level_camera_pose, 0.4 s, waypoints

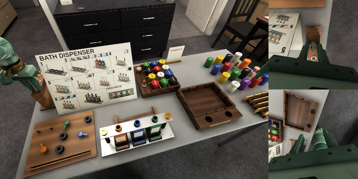R 423 282 264, -1 100 1, 71 1 -71, 59. L -469 456 380, 0 100 0, -100 0 -3, 26. Base. Head 0 51. Camera 592, 0 78 63, 100 0 0
R606571316499600501571501429059 L383614345500600500400500497026 B500500500 E500500

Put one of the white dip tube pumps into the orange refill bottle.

R606570316 L383614345500600500400500497000
